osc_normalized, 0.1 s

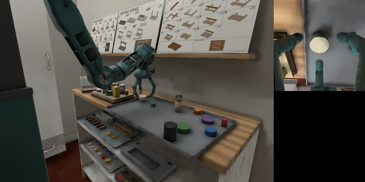R 491 -73 50, 0 0 -100, -65 -76 0, 75, tips 0 -45 153, 40 23 152, -39 23 152. Camera -217 -525 287, 79 55 -25, 57 -82 -1

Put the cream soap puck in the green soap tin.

[-0.001, 0.003, -0.014, 0.000, 0.000, 0.000, 0.26, 0.000, 0.026, 0.000, -0.019, -0.013, 0.000, 0.019, -0.013, 0.000]
